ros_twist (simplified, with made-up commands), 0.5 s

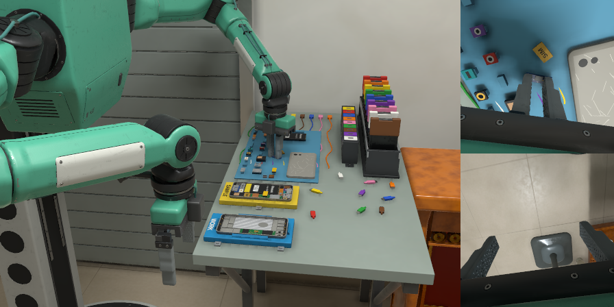R 394 -360 149, 0 0 -100, 0 100 0, 110. L 481 352 20, 0 0 -100, 91 -41 0, 15. Base. Camera 626 -1062 666, -18 89 -41, 98 18 -3

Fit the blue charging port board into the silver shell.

right_twist: {linear: {x: 0.000, y: 0.000, z: 0.000}, angular: {x: 0.00, y: 0.00, z: 0.00}}
right_gripper: {position: 0.110}
left_twist: {linear: {x: 0.001, y: -0.001, z: 0.025}, angular: {x: 0.00, y: 0.00, z: 0.00}}
left_gripper: {position: 0.015}
cmd_vel: {linear: {x: 0.000, y: 0.000}, angular: {z: 0.000}}
